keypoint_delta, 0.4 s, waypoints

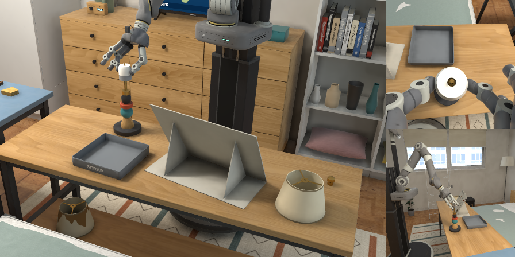R -260 651 1735, -30 79 -53, -88 -2 48, 45, tips 0 -35 175, 30 94 176, 0 33 178, -30 95 176. Base. Camera 940, 1 47 88, 100 -3 0

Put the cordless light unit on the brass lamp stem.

R501549502485499506511499492t500519495i500500500m500470490r500500500 B500500500
